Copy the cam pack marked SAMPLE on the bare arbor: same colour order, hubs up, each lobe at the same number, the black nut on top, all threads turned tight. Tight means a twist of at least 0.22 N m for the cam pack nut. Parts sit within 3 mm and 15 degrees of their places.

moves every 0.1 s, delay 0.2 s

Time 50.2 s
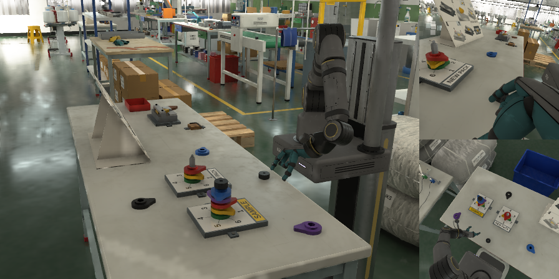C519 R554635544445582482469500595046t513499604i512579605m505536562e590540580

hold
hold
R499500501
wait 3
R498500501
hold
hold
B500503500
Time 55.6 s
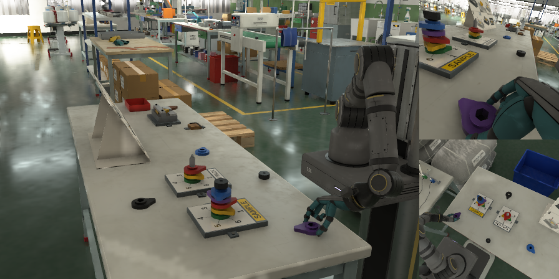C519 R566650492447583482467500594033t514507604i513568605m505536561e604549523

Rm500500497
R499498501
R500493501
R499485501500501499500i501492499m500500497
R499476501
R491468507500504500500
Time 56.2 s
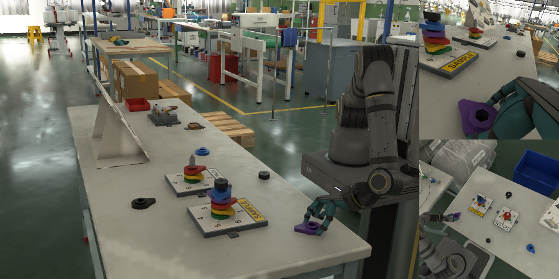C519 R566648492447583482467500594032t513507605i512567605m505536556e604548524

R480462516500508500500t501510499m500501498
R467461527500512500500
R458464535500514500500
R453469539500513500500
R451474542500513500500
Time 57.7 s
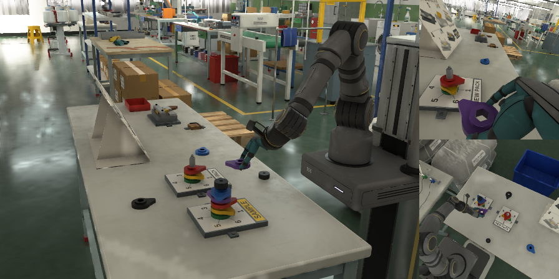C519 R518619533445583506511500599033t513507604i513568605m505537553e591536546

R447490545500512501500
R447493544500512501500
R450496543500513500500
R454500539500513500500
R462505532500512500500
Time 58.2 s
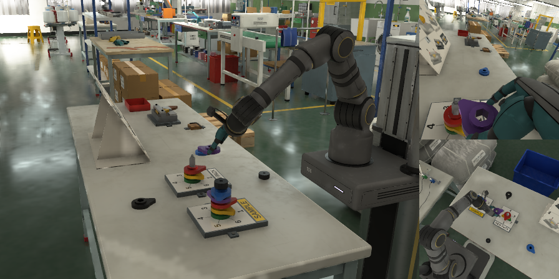C519 R498616551446583515527500596033t513507604i513568605m505537553e581541546

R473510523500510501500
R484511513500507501500
hold
R497503503
Rt502509500
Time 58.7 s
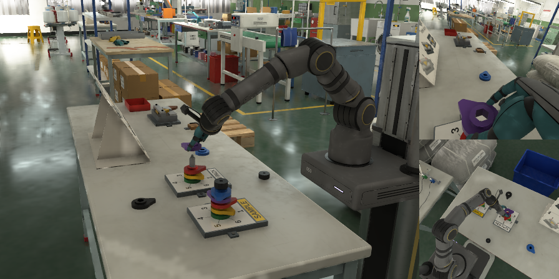C519 R487619560449583522540500592033t513507604i513568605m505537553e571549545

hold
hold
R500500500
hold
R501500499
hold
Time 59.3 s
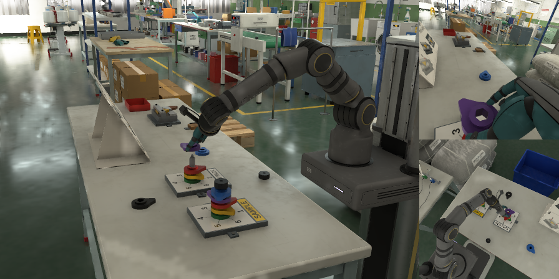C519 R487619560449583522540500592033t515507605i513568605m505537553e571549545

hold
hold
hold
R500505501501499502500t499509499
R501510502502498504500
R501515502
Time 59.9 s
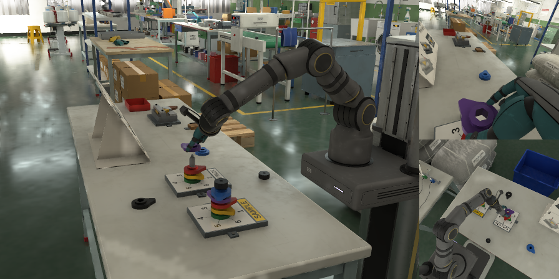C519 R487619560448583522540500592033t514507605i513568605m505537553e571549545

R501516501
R500514501500499501500
R500512500
R500510501
R500511501
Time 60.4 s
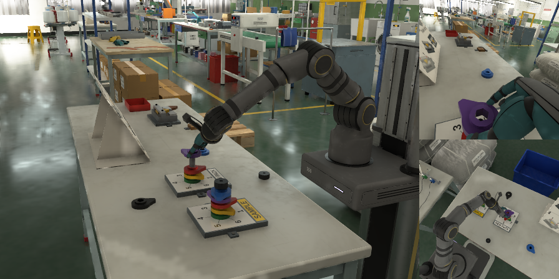C519 R487625560445581523538500592032t513507604i513568605m505537553e570550543

R500512501
R500514500e497508494
R500516500
R500515500
R500512500
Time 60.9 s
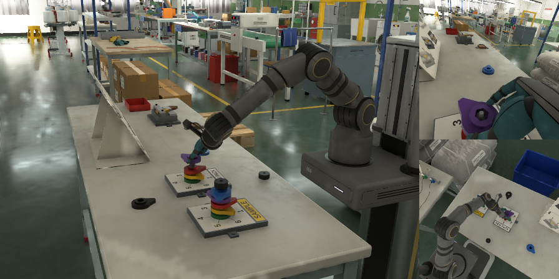C519 R487630560445581523538500593032t514508604i513568605m505537553e569553542

R500509500
hold
hold
hold
hold
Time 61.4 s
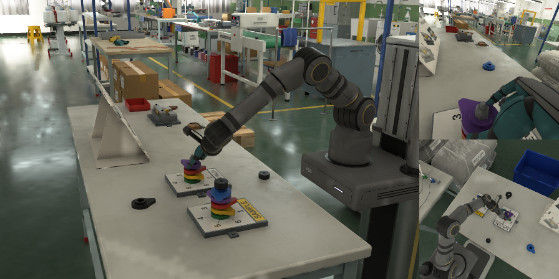C519 R487634560445581522538500593032t514508604i513568605m505537553e568554541

Rt500504500i500495500
R500499500t500499500i500499500
Ri500501500
Rt500498500i500501500
Rt500498500i500502500
Rt500497500i500503500
Rt499493500i500509500m500499503
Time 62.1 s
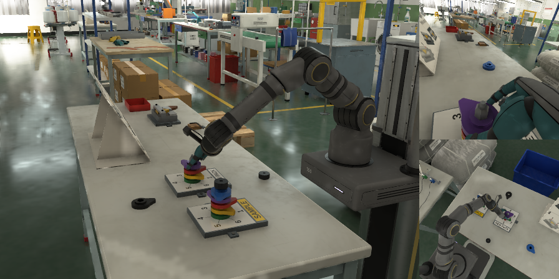C519 R487633560445581522538500593036t514506604i513570605m505537553e568554541

Rm500499506
Rt499496500m500499507
Rm500500505
R500499501m500500504
hold
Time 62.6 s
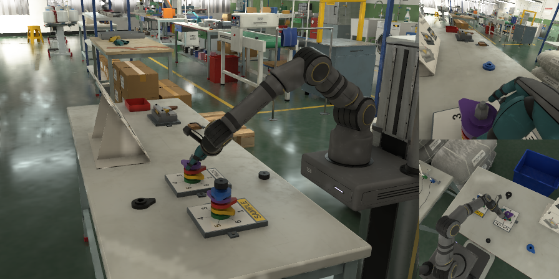C519 R487633560445581522538500593046t513499604i513579605m505536560e568554541

hold
R500500501
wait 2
R502496500
R505492499
R510485497
R513480495
R517475494
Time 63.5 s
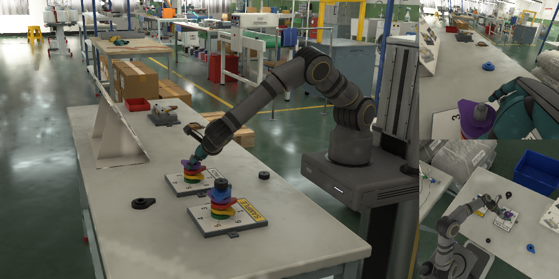C519 R488632560445581522538500593046t513499604i513579605m505536562e570553542

R519472494
R522469499500504500500
R524469508501510500500
R521477525501515501500
R516489541501519501500
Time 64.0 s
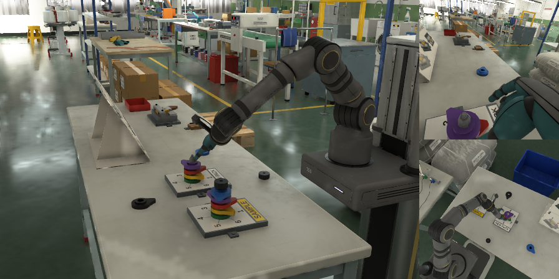C519 R496621559445580524540500591046t513499604i513579605m505536562e577545544

R510501554501521501500
R505508559501521501500
R502513562501520501500e482509507
R500516563501519501500
R499518564501519501500
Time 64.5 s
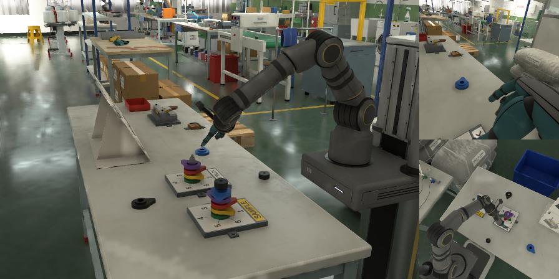C519 R501619576452579537561500579046t513499604i513579605m505536562e575544549

R498520563501518501500
R496522562501518501500
R495524561502518501500
R494525556502517501500e469528524
R494525549502515501500e472527528
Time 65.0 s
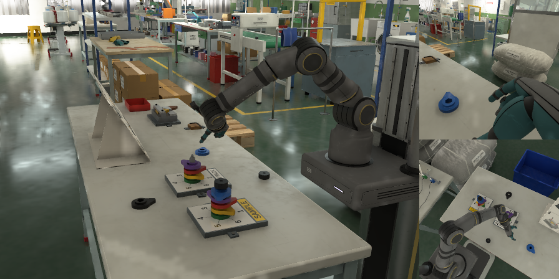C519 R501627601462578549579500561046t513499604i513579605m505536562e564552554

R494522537501511501500e478523528
R495518527500508501500
R496512515500505501500
hold
R499502502
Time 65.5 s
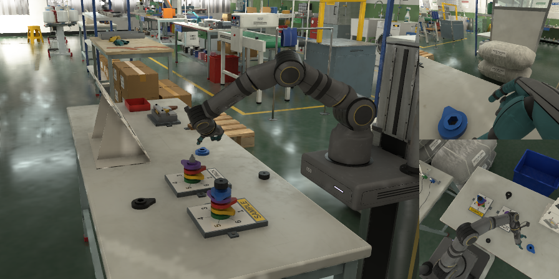C519 R499636618471577557589500546046t513499604i513579605m505536562e555561563

hold
hold
R497503507
R494507515e493509514
R490514524500501500500e490517520
R488520528
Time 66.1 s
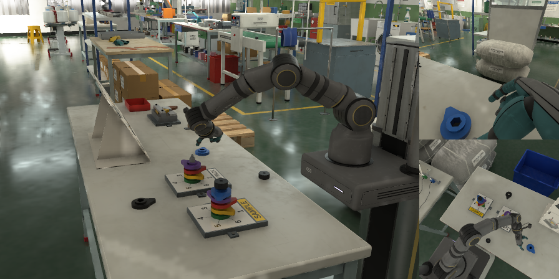C519 R498637619471577557589500545046t513499604i513579605m505536562e554563564

R488523526
R490525520500501501500
R494523513
R497520508
R499514504
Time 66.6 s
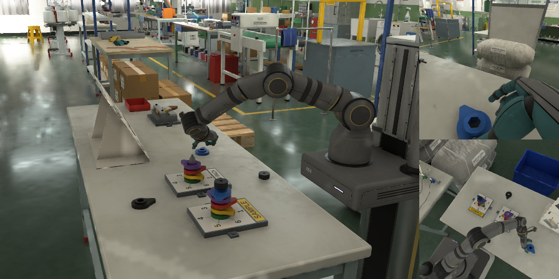C519 R494646629472577558590500543046t513499604i513579605m505536562e549573571

R499509502
hold
hold
hold
hold
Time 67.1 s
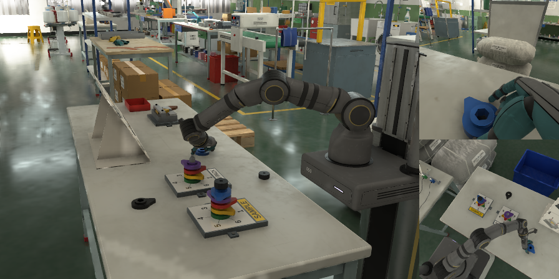C519 R493650630472576558590500543046t513499604i513579605m505536562e548576572

hold
R500500500500499500500t500506500i500494500
R500499500
Ri500494500
R500499500500500500500t499505500i499494500
Ri500494500
R500500500t500504500i500494500
Rt500499500i500499500
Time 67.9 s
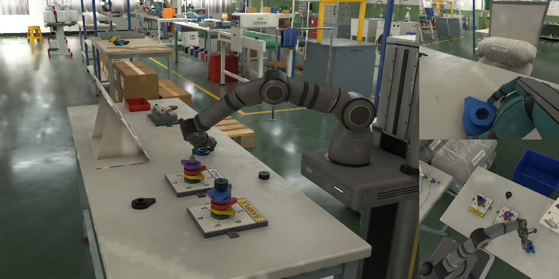C519 R493650630471576558590500544035t513506604i513572605m505536562e549575572

Rt500504500i500496500m500500499
Rt500509500i500492500m500500497
hold
Rt500509500i500491500m500500497
Ri501491499m500500497
hold
Rm500500497
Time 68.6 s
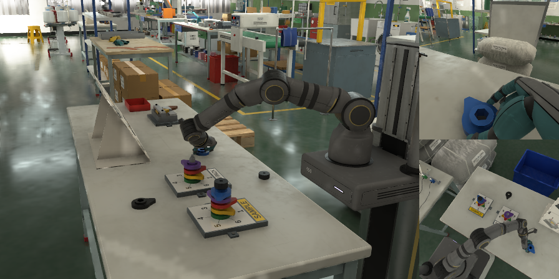C519 R493650630472576558590500544033t513507605i513569605m505536557e548575572

R500497500
R500493500
R500484500500499500500m500500498
R500475500500497500500
R500466499500492500500
R501460496500486500500m500501499
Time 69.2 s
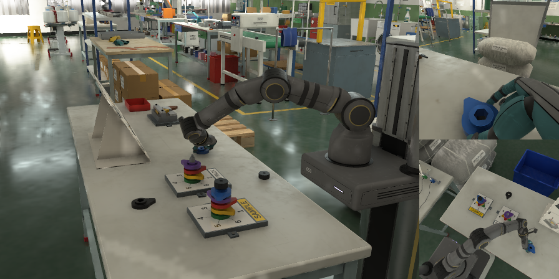C519 R493646630471576558590501545033t513507605i513569605m505536554e549572572

R501459493500480499500
R501461489500476500500
R501465486500474499500e530456486
R501468484500474500500
R500471483500474500500
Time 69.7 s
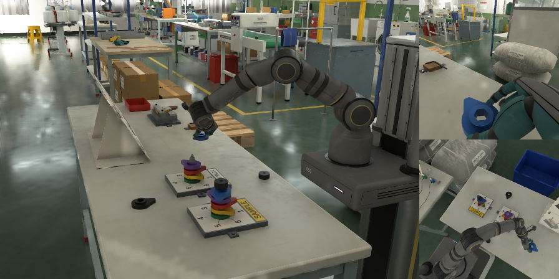C519 R493631627457576548575501566033t513507605i513569605m505537553e558555568

R500473482500474500500
R499476481500474500500
R499478480500474500500
R499479480500474500500
R499481480500474500500
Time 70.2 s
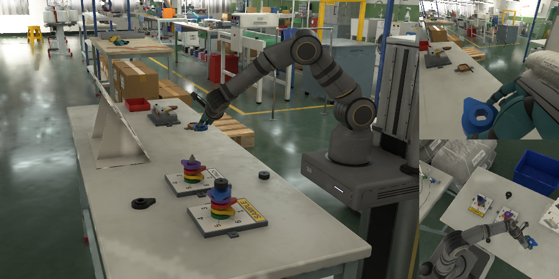C519 R492620619443576530547500588033t513507605i513569605m505537553e571542566

R498482479500474500500
R498483479500474500500
R498484478500474500500
R498485478500474500500
R498486478500474500500
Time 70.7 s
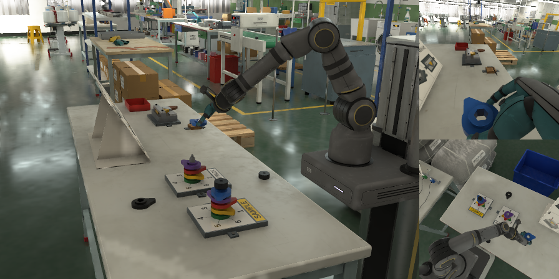C519 R491613610436576507510500599033t513507605i513569605m505537553e583535567

R497487478500474500500t501509500
R497488479500473500500
R497489478500473500500
R497490478500473500500
R497491478500474500500
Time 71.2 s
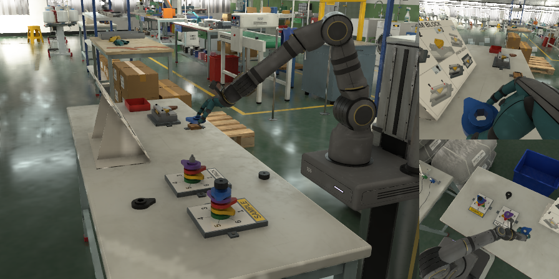C519 R490608600438576484474500597033t513507605i513569605m505537553e592531569

R497492480500476500500
R497494484500480500500
R497495486500484500500
R498497489499487500500e503500508
R498497489500487500500e504500512
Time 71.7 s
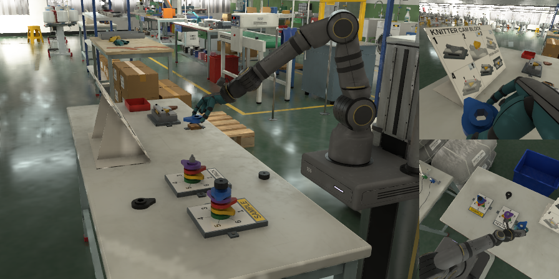C519 R490606593444577468449499586033t513507605i513569605m505537553e595530571

R498497489500486500500e504500516
R497496486500484500500e502500514
R497496484500482500500
R496496482500478500500
R496497480500476500500
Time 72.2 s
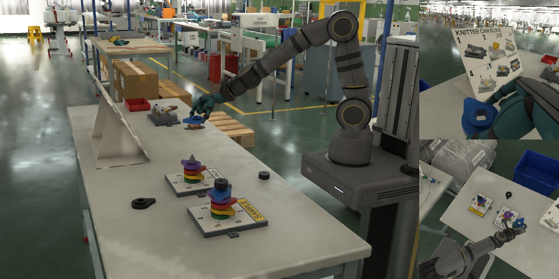C519 R489605587452577457433500574033t513507605i513569605m505537553e596530576

R495498479499474500500
R495499478499474500500
R495500478499474500500
R495501478500474500500
R496503479500474500500
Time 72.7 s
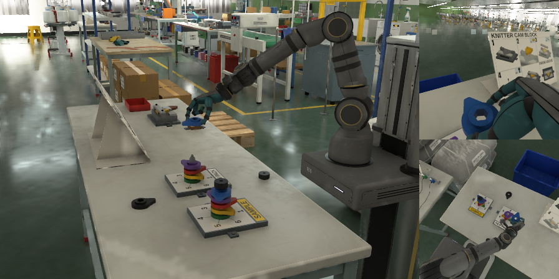C519 R488604579469577444412500548033t513507605i513569605m505537553e593531579

R495505479500473500500
R495507480500474500500
R495508480500474500500
R496511480500474500500
R496513481499474500500
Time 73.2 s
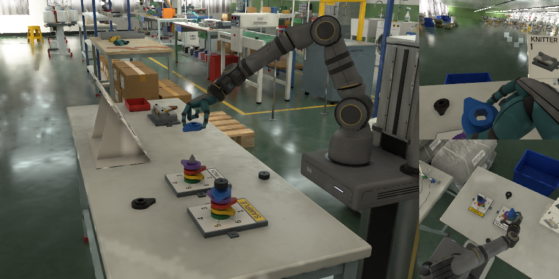C519 R487606569493577437401500511033t513507605i513569605m505537553e585535583

R496517482499473500500
R496520484499474500500
R496523487500476500500
R497524491500480500500
R498522494500484500500
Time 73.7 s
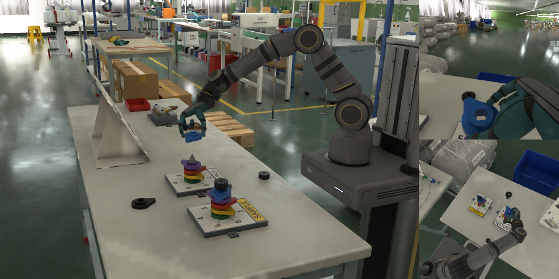C519 R486612563514577437402500479033t513507605i513569605m505537553e573543588

R499517497500489500500
R499510498
R500505500500497500500
Rt502509499
R500500500
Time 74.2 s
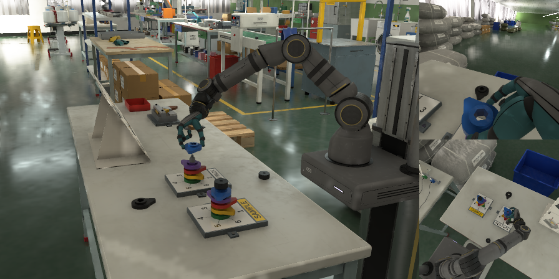C519 R486619562523577440407500464033t513507605i513569605m505537553e567549590

hold
hold
R499504500499499499500
R497509500498498498500
R497513500
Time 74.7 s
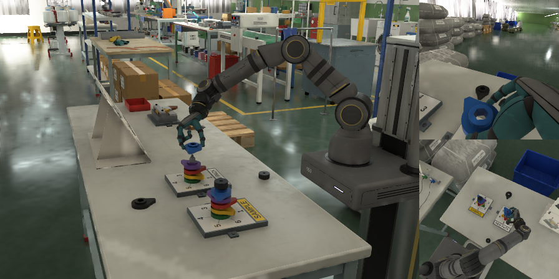C519 R486619562524577440407500463033t514507604i513569605m505537553e567550590

R497515500
R499514500
R500512500
R500510500t499509500
R500509500
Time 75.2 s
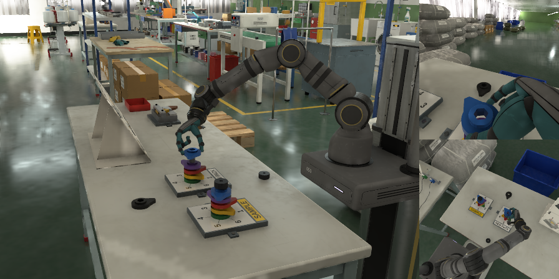C519 R485625562526575439408501462033t514507604i513569605m505537553e564553591

R500509500
R500510500
R500509500
R500507500
hold
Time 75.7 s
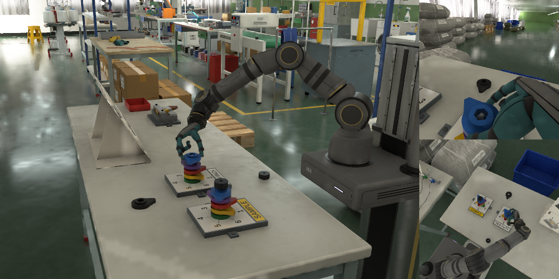C519 R485628562526575439408501462033t513507605i513569605m505537553e563555592

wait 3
R500500500
R500500499
hold
hold
R500500499500499500500t501505500i500495500
R500499499t500501500i500499500
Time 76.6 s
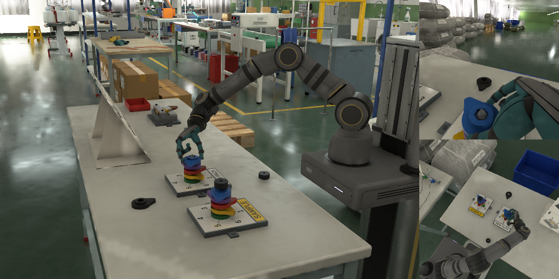C519 R485629562526575439408501462033t513507605i513569605m505537553e563556592

Rt500499500i500501500
Rt500499500i500501500
Rt500498500i500502500
Rt500497500i500503500
Rt500493500i500508500m500499503
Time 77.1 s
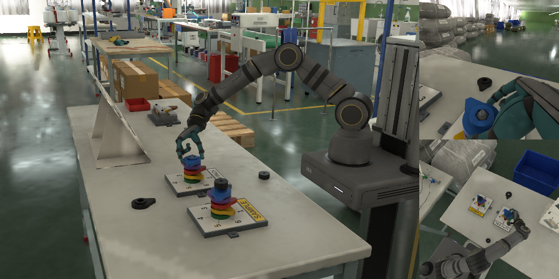C519 R485629561526575440408501461037t513505605i513571605m505537553e562556592

Rt500495500m500500505
Ri500505500m500499506
R500499501m500500505
R499496504m500500504
R497491507
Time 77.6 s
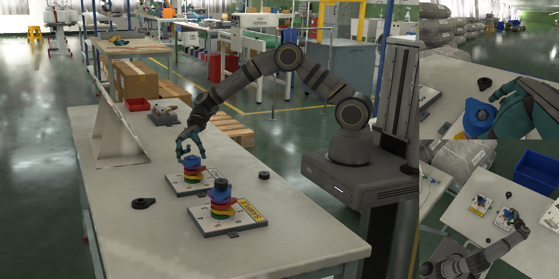C519 R485629561526575440408501461046t513499605i512579605m505536560e562556592

R495485512m500500502
R492480516
R491475520
R491473522500499500500
R496472523503494501500
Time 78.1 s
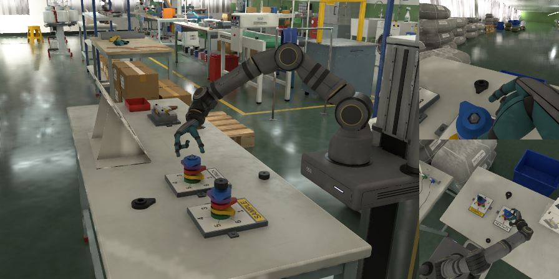C519 R483623567526575440408501461046t513499605i512579605m505536562e563556593

R503473521506488503500
R514478516509482505500
R524485511511480507500
R534492506511478508500
R539497503511478508500
